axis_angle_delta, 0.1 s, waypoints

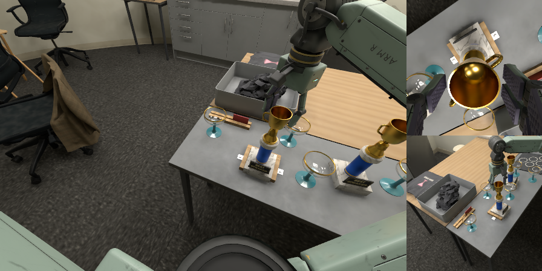R 662 2 1015, 0 0 -100, 52 86 0, 69. Base. Camera 228 34 1339, 61 29 -74, 43 -90 0

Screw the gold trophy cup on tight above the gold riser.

position: 0.0 0.0 0.0; rotation: -0.11 -0.09 -0.99 0.9; gripper: 1.9
base: 0.0 0.0 0.0
